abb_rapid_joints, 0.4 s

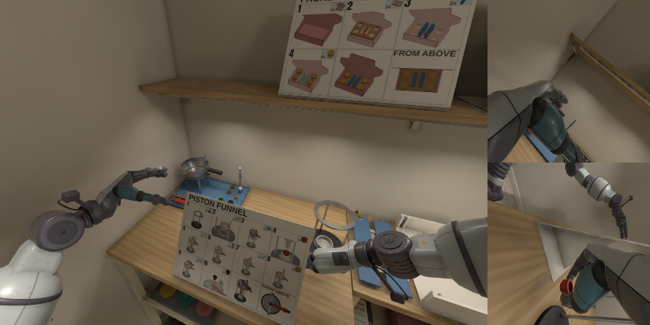R joints 115 61 -143 120 -20 3 45, 541 -188 72, 54 16 -82, -19 98 7, 15, tips 21 34 153, 23 82 154, 9 56 79. L joints 3 36 19 127 67 -43 58, 589 315 318, 45 -86 -24, -89 -44 -10, 119, tips 21 14 152, 30 -130 154, 6 -130 154. Torso joints 553. Base. Camera 139 9 695, 85 9 -52, 10 -99 0
T_ROB_R: MoveAbsJ [114.5,61.1,-142.7,120.4,-19.9,3.4,44.9], vmax, fine, tool0;
T_ROB_R: g_MoveTo 14.8;
T_ROB_R: Set_thumb [21.5,33.9,152.8];
T_ROB_R: Set_index [22.8,82.5,154.4];
T_ROB_R: Set_middle [8.6,55.8,79.0];
T_ROB_L: MoveAbsJ [2.9,35.8,19.1,127.4,67.0,-42.9,58.0], vmax, fine, tool0;
T_ROB_L: g_MoveTo 119.0;
T_ROB_L: Set_thumb [21.4,13.5,151.9];
T_ROB_L: Set_index [29.9,-129.6,153.6];
T_ROB_L: Set_middle [5.8,-130.1,154.5];
Set_torso [552.8];
Set_base [0.0,0.0,0.0];

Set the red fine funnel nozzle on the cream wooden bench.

T_ROB_R: MoveAbsJ [115.5,70.0,-147.0,123.2,-26.4,7.1,42.6], vmax, fine, tool0;
T_ROB_R: g_MoveTo 0.0;
T_ROB_R: Set_thumb [23.1,48.8,149.0];
T_ROB_R: Set_index [24.8,67.5,150.6];
T_ROB_R: Set_middle [8.7,55.0,79.5];
T_ROB_L: MoveAbsJ [3.0,35.8,19.1,127.5,66.9,-43.0,58.1], vmax, fine, tool0;
T_ROB_L: Set_thumb [21.3,13.5,151.9];
Set_base [0.0,-0.1,0.0];
